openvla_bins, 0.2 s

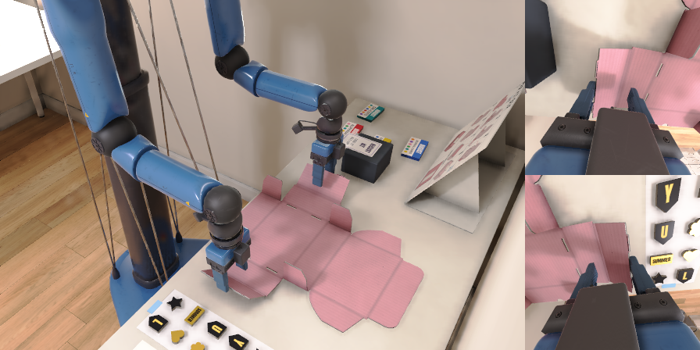R -68 223 1100, 4 75 67, -56 57 -60, 61. L 171 1 1369, -2 80 60, -57 48 -67, 60. Base. Camera 937, 0 -77 -64

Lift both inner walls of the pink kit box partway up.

138 100 124 122 135 120 163 117 118 101 122 134 119 162 128 128 128
